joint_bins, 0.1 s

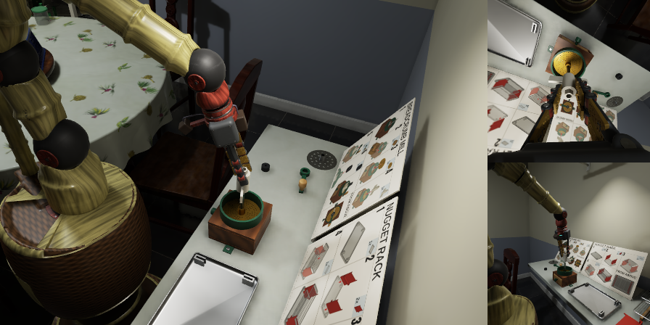R joints 58 -16 20 115 8 43 -23, 297 -373 1073, 23 -19 -95, 64 77 0, 30. Torso joints 145. Base. Camera -180 -825 1682, 55 51 -66, 71 -70 5

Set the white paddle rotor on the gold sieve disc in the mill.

128 129 130 129 128 124 127 39 128 128 128 128
